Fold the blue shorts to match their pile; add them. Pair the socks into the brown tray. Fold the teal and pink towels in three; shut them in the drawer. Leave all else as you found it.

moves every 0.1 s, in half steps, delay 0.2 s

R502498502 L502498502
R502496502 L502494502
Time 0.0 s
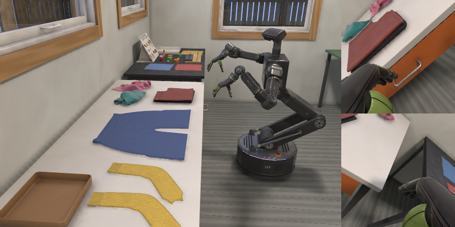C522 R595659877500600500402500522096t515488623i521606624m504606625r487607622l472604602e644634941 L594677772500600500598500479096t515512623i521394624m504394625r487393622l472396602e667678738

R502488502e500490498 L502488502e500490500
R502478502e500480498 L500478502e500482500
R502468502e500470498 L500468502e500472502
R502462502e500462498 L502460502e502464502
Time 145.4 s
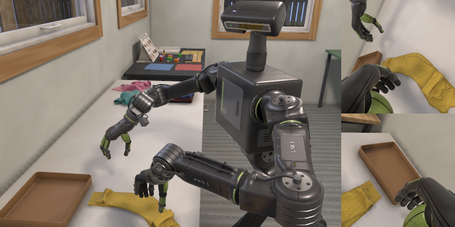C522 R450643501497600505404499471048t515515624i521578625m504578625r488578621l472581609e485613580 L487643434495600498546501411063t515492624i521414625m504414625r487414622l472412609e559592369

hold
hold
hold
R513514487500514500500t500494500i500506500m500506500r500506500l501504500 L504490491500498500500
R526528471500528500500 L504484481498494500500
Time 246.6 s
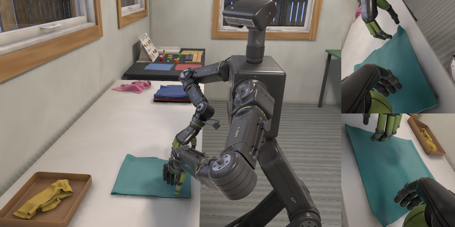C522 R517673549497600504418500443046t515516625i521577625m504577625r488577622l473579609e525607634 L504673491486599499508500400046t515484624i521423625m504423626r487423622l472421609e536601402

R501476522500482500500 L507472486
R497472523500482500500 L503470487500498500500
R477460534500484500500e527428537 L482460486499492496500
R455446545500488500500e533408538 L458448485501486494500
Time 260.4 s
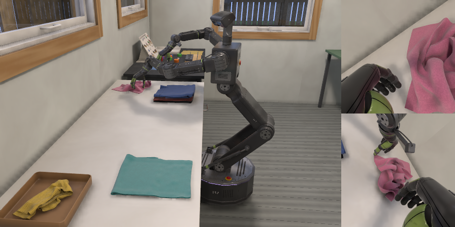C522 R487640858497600504411500454056t515511625i521582625m504582625r487583622l472585609e579584895 L439670802502600494599499515052t515487624i521420625m504420626r487419622l472417609e500624740

L502500498
L500504500
L500508500
L500508500
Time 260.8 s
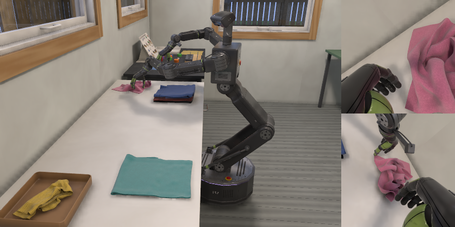C522 R487640857497600504411500454056t515511625i521582625m504582625r487583622l472585609e579584895 L439671802501600495599500515052t515487624i521420625m504420626r487419622l472417609e500624740

L500508498
L500510498
L500510498
L500508498
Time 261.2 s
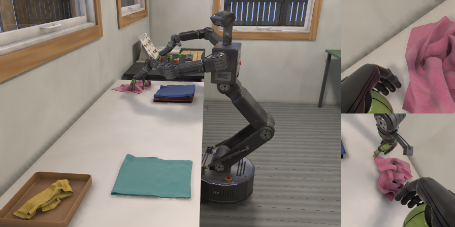C522 R487640857497600504411500454056t515511625i521582625m504582625r487583622l472585609e579584895 L438673803501600495599500515052t515487624i521420625m504420626r487419622l472417609e500625741

L500508498502500502500
L500508498
L499508496
L500508498
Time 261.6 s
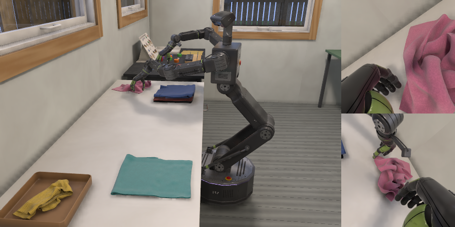C522 R487640858497600504411500454056t515511625i521582625m504582625r487583622l472585609e579584895 L438675803501600496599500515052t515487624i521420625m504420626r487419622l472417609e501626741

L502508498
L502508498
L502508498
L502508498e499496504
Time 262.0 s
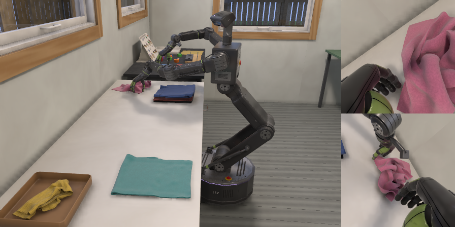C522 R487640857497600504411500454056t515511625i521582625m504582625r487583622l472585609e579584895 L438678803501600496599500515052t515487624i521420625m504420626r487419622l472417609e501627741

L502508498
L502506498
L502498498
Li501500501
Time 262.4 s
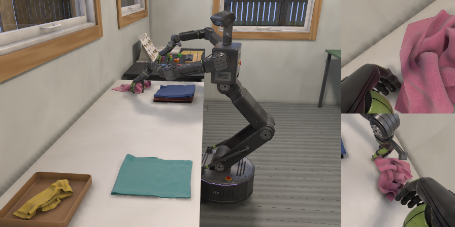C522 R487640857497600504411500454056t515511625i521582625m504582625r487583622l472585609e579584895 L438679803500600496599500515052t515487624i521420625m504420626r487419622l472417609e501627741

hold
hold
hold
Li500499500
R502498498
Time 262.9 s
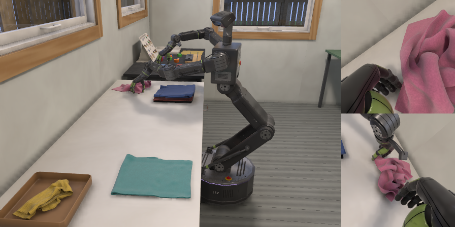C522 R487640857497600504411500454056t515511625i521582625m504582625r487583622l472585609e579584895 L438679803500600496599500515052t515487624i521420626m504420626r487419622l472417609e501627741

L503502497
L503504497i500499499
hold
L501506496
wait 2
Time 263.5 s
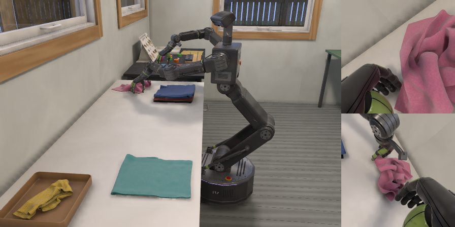C522 R487640857497600504411500454056t515511625i521582625m504582625r487583622l472585609e579584895 L438679803500600496599500515052t515487624i521419625m504420626r487419622l472417609e501627741

hold
Lt500499500
Li500501501
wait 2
L503508497t500495500i500505500m500505500r500505500l500504500
hold
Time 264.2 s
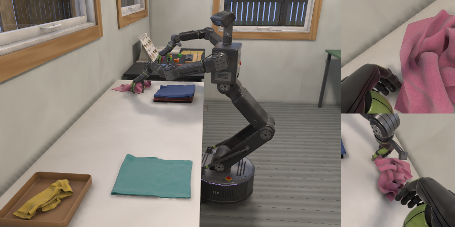C522 R487640857497600504411500454056t515511625i521582625m504582625r487583622l472585609e579584895 L438679803500600496599500515052t515487624i521420625m504420625r487419622l472417609e501627741

Li500505500m500505500r500505500l500504500
L501506496t500495500i500505500m500505500r500505500l500505500
Li500505500m500505500r500505500
Lt500495500i500506500m500505500r500505500l500505500
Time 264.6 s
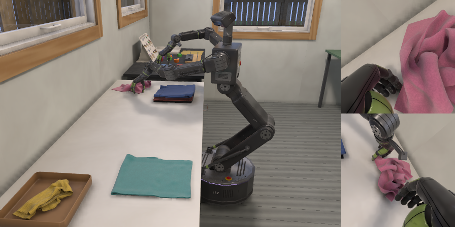C522 R487640857497600504411500454056t515511625i521582625m504582625r487583622l472585609e579584895 L438679803500600496599501515048t515486624i521422626m504425625r487424622l472421609e501627741

L503508497t501495500i500506500m500505500r500505500l500505500
Lt501495500i500506500m500505500r500505500l500505500
Lt501494500i500507500m500505500r500505500l500505500
Lt500494500i500507500m500505500r500505500l500505500
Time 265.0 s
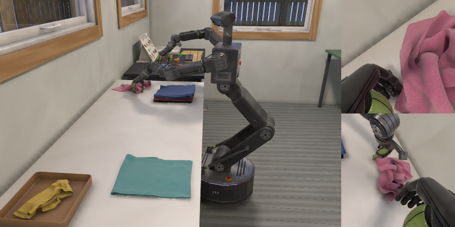C522 R487640857497600504411500454056t515511625i521582625m504582625r487583622l472585609e579584895 L437679803500600496599501515039t514482625i521425626m504431625r487431622l472428609e501627741

L503508497t500494500i500508500m500505500r500505500l500506500
Lt500494500i500509499m500506500r500505500l501506500
L505508497t500494500i500510499m500506500r500506500l501506500
Lt500494500i500509499m500506500r500506500l500506500
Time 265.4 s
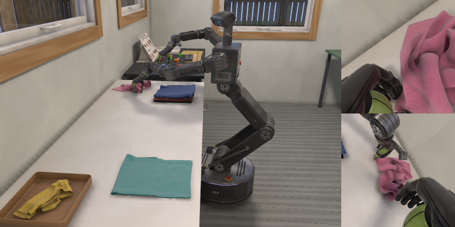C522 R487640857497600504411500454056t515511625i521582625m504582625r487583622l472585609e579584895 L437679803499600496599501515029t515477625i521428626m504437626r487437622l472435609e501627741

L503506495t501494500i500507500m500506500r500506500l500505500
Lt501493500i500506500m500506500r500506500l500506500
Lt500493500i500506500m500506500r500506500l500506500
Lt500492499i500507499m500506499r500506500l500506500
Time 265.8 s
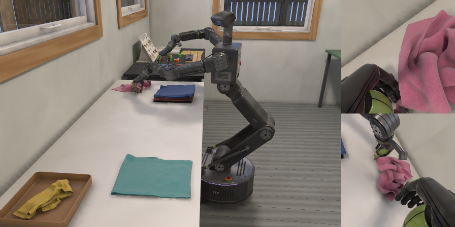C522 R487640858497600504411500454056t515511625i521582625m504582625r487583622l472585609e579585895 L438679803500600496599500515014t515471625i521439626m504445626r487444622l472442609e501627742

Lt500490499i500507499m500505499r500505500l500505500
Lt500490499i500506500
Lt501490499i500505500
Lt501493498i500507498
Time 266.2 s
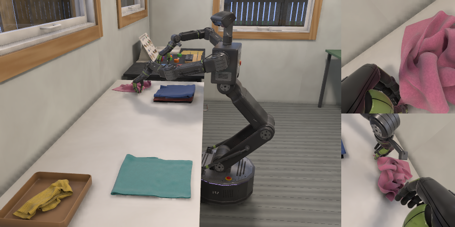C522 R487640857497600504411500454056t515511625i521582625m504582625r487583622l472585609e579584895 L438679803501600496599500515004t514468626i521446626m504451626r487452622l472449610e501627742

Lt502479493i499510496m501506497
L501506496t504465486i498515493m501510495
Lt506454478i497519490m502513493
Lm502512493
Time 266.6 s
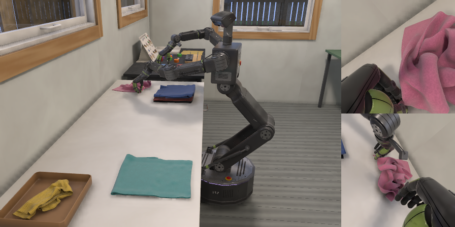C522 R487640857497600504411500454056t515511625i521582625m504582625r487583622l472585609e579584895 L438679803501600496599500515002t515468626i522451625m504451626r487453622l472451610e501627742

Lt505456478i497520490
hold
hold
L501506494
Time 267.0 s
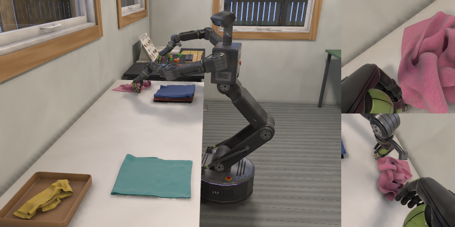C522 R487640857497600504411500454056t515511625i521582625m504582625r487583622l472585609e579584895 L438679803501600496599500515000t515463626i522449626m503451626r487453622l472451610e501627742

hold
hold
L501508496
hold
hold
L501506496
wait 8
L501508494
hold
L501506496
hold
hold
hold
hold
hold
L501494494
L502490489
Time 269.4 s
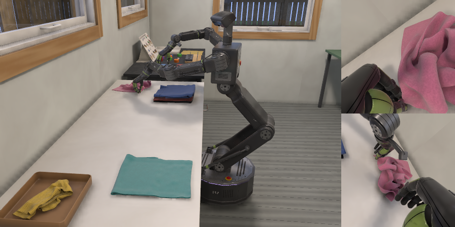C522 R487640857497600504411500454056t515511625i521582625m504582625r487583622l472585609e579584895 L438679803500600496599500515000t515463626i521448626m504451626r487453622l472451610e501627742

L504486489498500498500
L504480491
L505476493
L506478488
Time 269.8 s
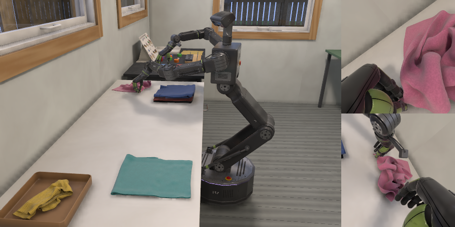C522 R487640857497600504411500454056t515511625i521582625m504582625r487583622l472585609e579584895 L438677802501600495599500515000t515463626i521448626m504451626r487453622l472451610e501627740

L507484470500504500500
L509490449500508500500
L511494438500510500500
L513494440500510498500
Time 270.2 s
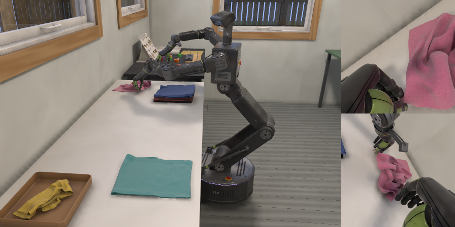C522 R487640858497600504411500454056t515511625i521582625m504582625r487583622l472585609e579584895 L439673797501600494599500513000t516463626i521448626m504451626r487453622l472451610e499626736

L515494439500510498500
L515494441500510498500e501498430
L513494440500510500500e502494430
L511494442500510500500
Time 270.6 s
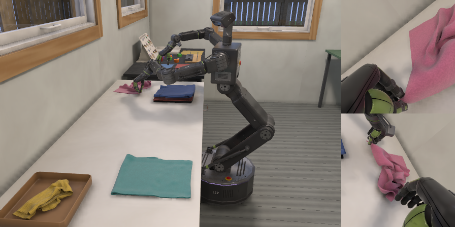C522 R487640857497600504411500454056t515511625i521582625m504582625r487583622l472585609e579584895 L442672784500600494600500505000t516463626i521448626m504451626r487453622l472451610e498627719

L513494442500510498500
L513494440502510498500
L512496438502512500500
L512498436500514500500
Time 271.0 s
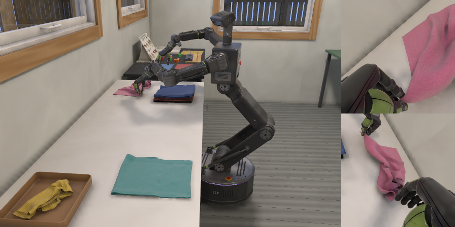C522 R487640857497600504411500454056t515511625i521582625m504582625r487583622l472585609e579585896 L445671772500600494600500497000t516463626i521448626m504451626r487453622l472451610e499627704

L512496436500516498500
L512498436500516498500
L512498438500514500500
L511498438500514500500
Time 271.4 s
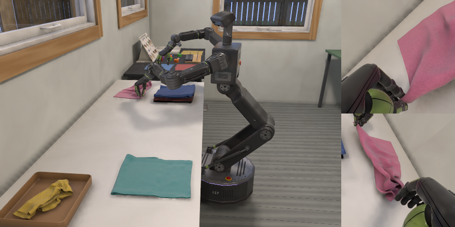C522 R487640857497600504411500454056t515511625i521582625m504582625r487583622l472585609e579585896 L447671758500600494599500486000t516462626i521448626m504451626r487453622l472451610e504626689

L511498438502516498500e532482441
L512498436502516500500
L512496436500514500500
L512498436500514500500
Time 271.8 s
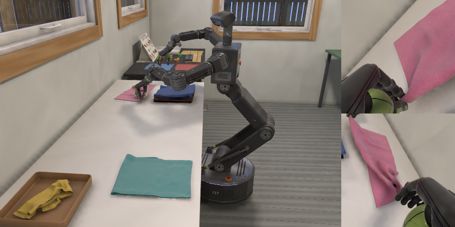C522 R487640857497600504411500454056t515511625i521582625m504582625r487583622l472585609e579585895 L449671744499600495597500475000t516462626i521447626m504451626r487453622l472451610e511624675

L512498438500516500500
L511498442500514500500
L508498463500508500500
hold
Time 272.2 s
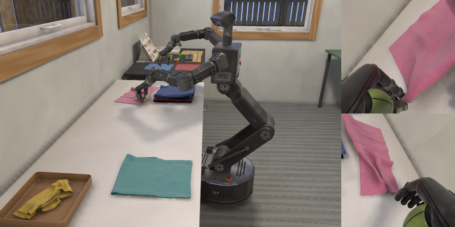C522 R487640857497600504411500454056t515511625i521582625m504582625r487583622l472585609e579585895 L452671730498600494593500464000t517462626i521447626m504451626r487453622l472451610e520620664

hold
hold
hold
L502496500
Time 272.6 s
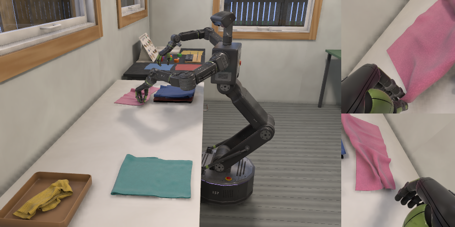C522 R487640857497600505411500454056t515511625i521582625m504582625r487583622l472585609e579585895 L452671727498600495593500462000t517462626i521447626m504451626r487453622l472451610e523619660

L504496501
hold
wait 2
R488500476t500504500i500495500m500495500r500495500l500495500 L502496500499514506500
R472500451500498500500 L504496499497526513500
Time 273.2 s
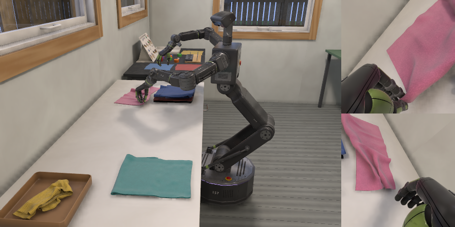C522 R487640857497600505411500454056t515511625i521582625m504582625r487583622l472585609e579584895 L453671728498600495593500462000t517462626i521447626m504451626r487453622l472451610e523619660

R467500438500496500500t500505500m500495500r500495500l500495500 L504496499495530515500
R468500440i500498500m500499500l500498500 L504498499497530515500
R468500442500498500500t501513498i500493499m500497499e451486466 L504496499497530515500
R468500442500496500500t500504499i500497500m500499500e451488464 L506494499498530517500
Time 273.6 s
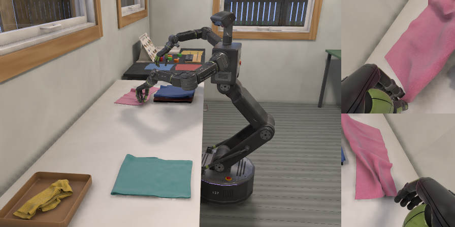C522 R482641849498600505412500452047t515515625i521577625m504577625r488578622l472580609e572583892 L452670727489599493585506448000t517462626i521447626m504451626r487453622l472451610e526618658

R468500442t500498500i500501500e453492464 L506496499498528517500
R469500444500498502500m500501501e455496463 L504496499497528515500
R469500444500498502500m500501500e456496461 L504496499495530515500
R469500444498496500500i500501500e456498459 L504496499495530515500
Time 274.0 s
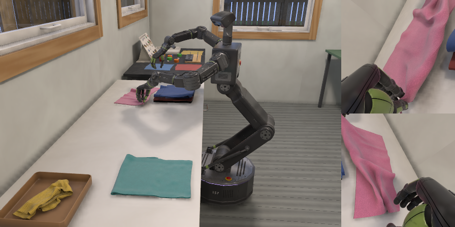C522 R475641835498600505413501451039t515521624i521574625m504576625r488577622l472579609e561581884 L453670727476597495571514431000t517462625i521447627m504452626r487453622l472451610e530617655

R469500444 L504496499497530515500
R469500444500498502500 L504496499497530515500
R469500444500498502500 L504496499498530517500
R471502443500496500500 L504496499496530517500
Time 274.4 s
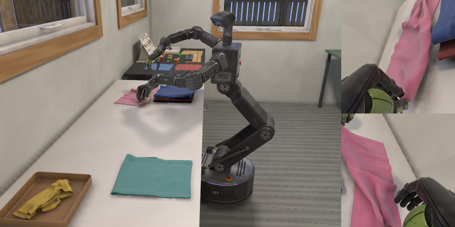C522 R467642823498600504414500449044t515518624i521576625m504576625r488577622l472579609e552580875 L452670727464593498551518416000t518461625i521446627m504452626r487453622l472451610e532616653

R471502443 L504496499495530515500
R472500447 L504496499497528515500
R482498467498498502500e480502468 L502496500498516511500
hold
